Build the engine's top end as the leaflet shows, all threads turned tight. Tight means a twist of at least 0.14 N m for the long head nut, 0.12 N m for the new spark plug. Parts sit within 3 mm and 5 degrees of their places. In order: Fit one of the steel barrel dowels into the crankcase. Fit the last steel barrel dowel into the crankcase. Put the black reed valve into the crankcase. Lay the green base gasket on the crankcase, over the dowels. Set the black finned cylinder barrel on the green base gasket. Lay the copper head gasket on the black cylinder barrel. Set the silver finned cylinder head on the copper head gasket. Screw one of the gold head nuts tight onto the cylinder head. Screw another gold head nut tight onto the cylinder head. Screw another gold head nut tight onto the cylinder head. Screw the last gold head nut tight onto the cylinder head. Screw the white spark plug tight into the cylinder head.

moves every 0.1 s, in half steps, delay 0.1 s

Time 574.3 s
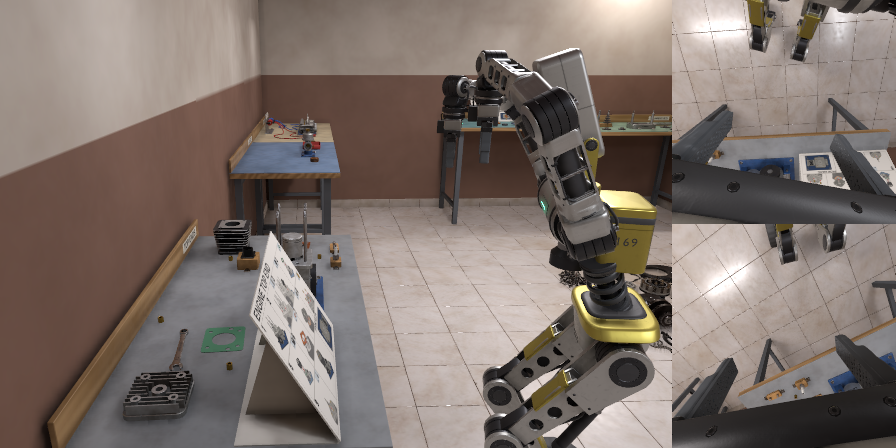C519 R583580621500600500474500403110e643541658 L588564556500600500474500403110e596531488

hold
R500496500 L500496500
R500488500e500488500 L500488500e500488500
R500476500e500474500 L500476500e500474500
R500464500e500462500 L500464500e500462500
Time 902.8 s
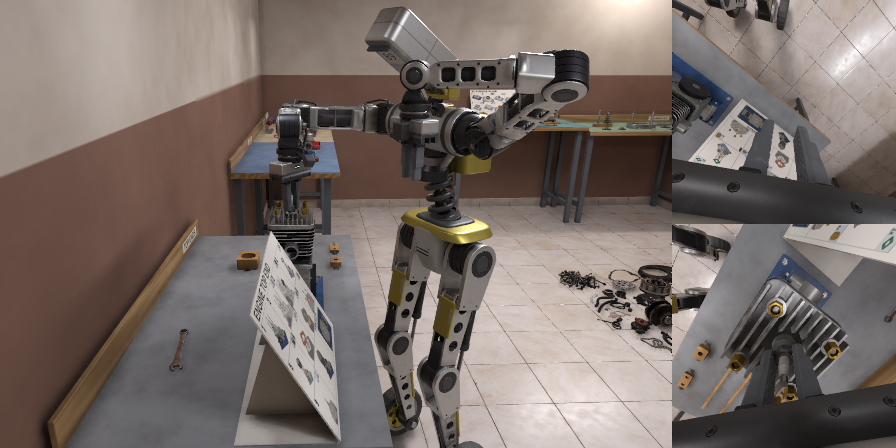C519 R468602576500600500429500429020e467550648 L539569524500600500549500413024e609514507

R499500502500620500500e500494500
R501500503501620498500
R501500503500618500500
R501500503500618500500
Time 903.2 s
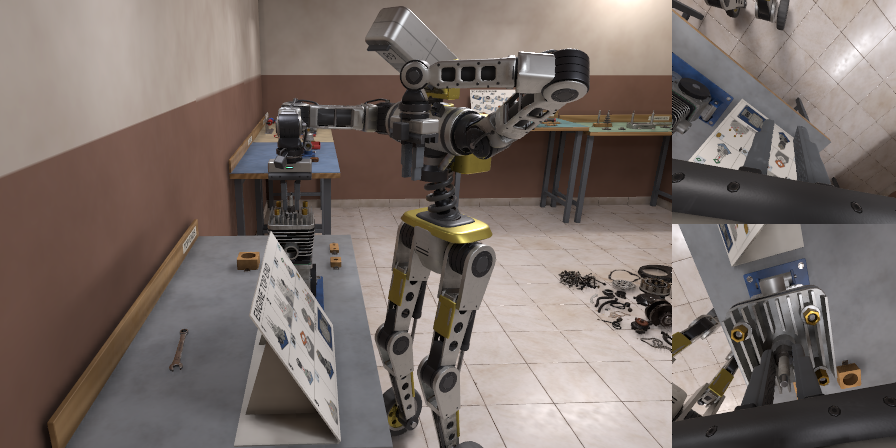C519 R468602576500600500400500509020e467549648 L539569524500600500549500413024e609514507

R501502503501620498500
R501502503501620498500e501490498
R501502503501620498500
R501502503501620498500
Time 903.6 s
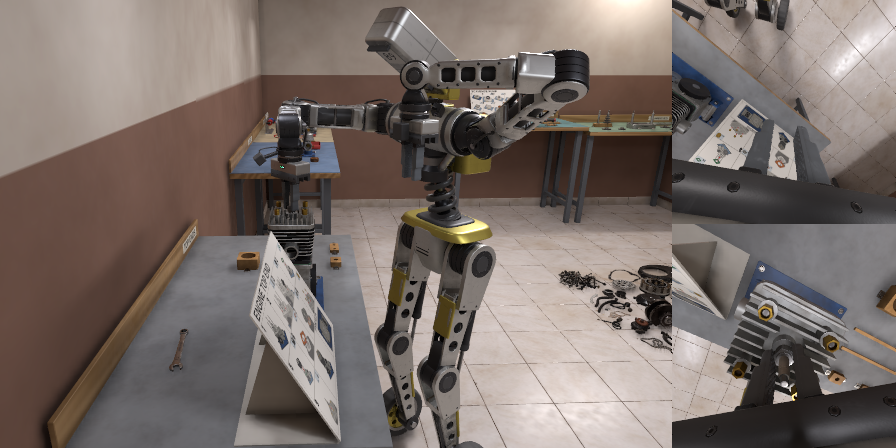C519 R468602576500600500443500582020e468548648 L539569524500600500549500413024e609514507

R501502503500620500500
R502502501500618500500
R502502501501618498500
R502502501501620498500
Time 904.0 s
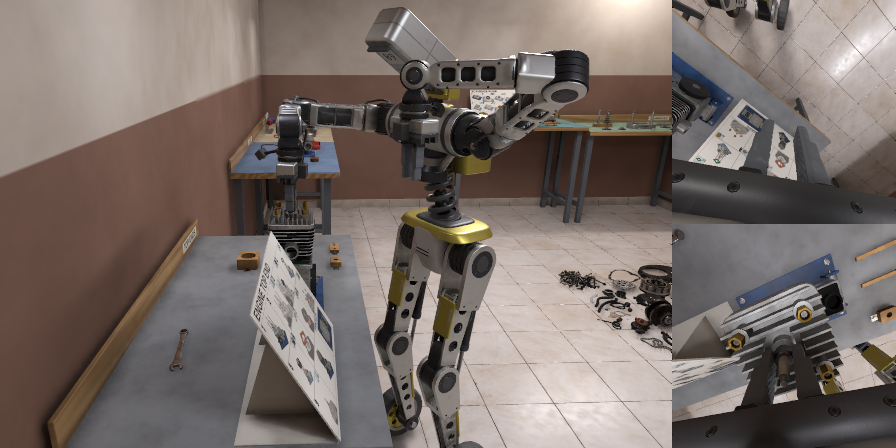C519 R468602576500600500526500597020e468547648 L539569524500600500549500413024e609514507

R502502501500620500500
R502502501500620500500
R502502501498590499500
R502500501500542500500
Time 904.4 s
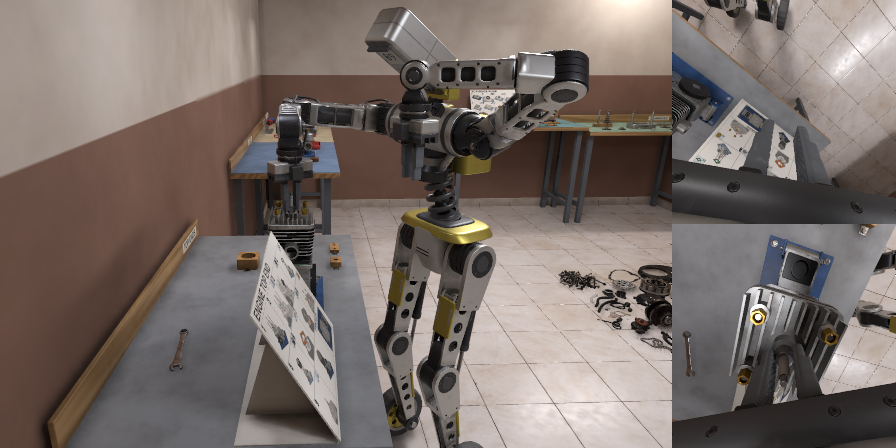C519 R468602576500600500590500544020e468546648 L539569524500600500549500413024e609514507

hold
hold
R500500500500500500512
hold
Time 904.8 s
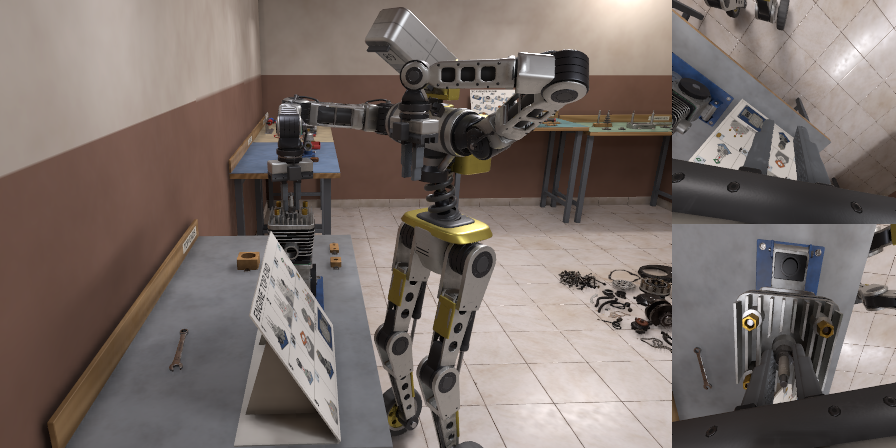C519 R468602576500600500594501535020e468546648 L539569524500600500549500413024e609514507

hold
R500500500
R500500500500488500500
R500500500500446500500
